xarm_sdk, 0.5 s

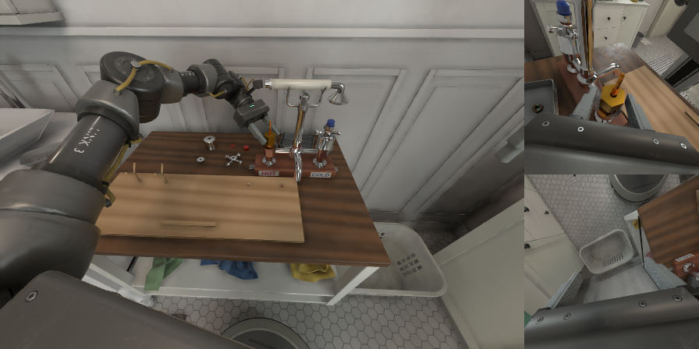R 472 -360 271, 0 0 -100, 0 100 0, 110. L 625 140 133, -41 -74 -53, -88 48 1, 51. Base. Head 16 44. Camera 129 23 458, 69 20 -70, 27 -96 0
right.set_servo_cartesian([472.3, -359.8, 271.1, 179.8, 0.2, 180.0])
right.set_gripper_position(850)
left.set_servo_cartesian([625.3, 140.5, 133.4, 179.3, -58.1, -118.1])
left.set_gripper_position(391)
base.move(0.0, 0.0, 0.0)
head.move(16.0, 44.2)

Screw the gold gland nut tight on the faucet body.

right.set_servo_cartesian([472.2, -359.6, 271.2, 179.8, 0.2, 180.0])
left.set_servo_cartesian([623.9, 139.3, 132.8, 179.9, -57.8, -84.3])
